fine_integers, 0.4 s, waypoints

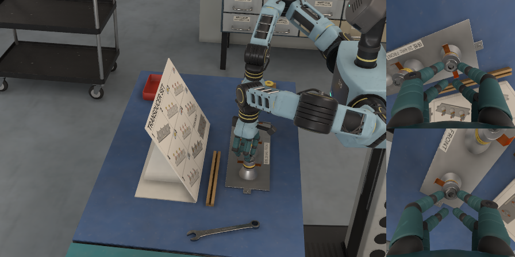R 377 -127 87, 1 0 -100, 90 43 0, 22, tips 18 -19 131, 19 19 131, -19 12 129, -19 -12 129. L 409 121 87, 0 0 -100, 44 90 0, 23, tips 18 20 131, 19 -19 132, -19 -12 129, -19 11 129. Base. Camera 565 1517 1164, 1 -82 -58, -100 -2 2
37650,-12691,8740,16788,26480,5,2235,1838,-1916,13098,1857,1940,13122,-1857,1152,12896,-1857,-1159,12899,40926,12065,8660,-7025,-30596,-50,2250,1797,1958,13085,1857,-1912,13153,-1857,-1226,12904,-1857,1090,12890,0,0,0

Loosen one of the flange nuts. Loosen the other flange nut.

35765,-12488,8790,28453,13220,28,2442,1837,-2008,13110,1857,2153,13043,-1857,1952,13096,-1857,-1959,13098,39401,10992,8699,-21989,-22398,-66,2561,1798,2047,13082,1857,-2050,13151,-1857,-2001,13065,-1857,1944,13055,15,-2,0
